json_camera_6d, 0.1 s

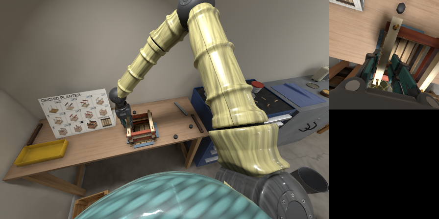R -242 88 783, 0 70 72, 97 -17 16, 31. Base. Head -27 46. Camera 782, 0 -69 -72
{"arm": {"position": [-0.242, 0.088, 0.783], "rotation": [-0.236, -0.697, 0.677, 0.972, -0.171, 0.164], "gripper": 0.031}, "base": [0.000, 0.000, 0.000], "head": [-0.472, 0.803]}

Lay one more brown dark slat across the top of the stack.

{"arm": {"position": [-0.232, 0.066, 0.763], "rotation": [-0.237, -0.697, 0.676, 0.972, -0.171, 0.164], "gripper": 0.031}, "base": [0.000, 0.000, 0.000], "head": [-0.471, 0.803]}
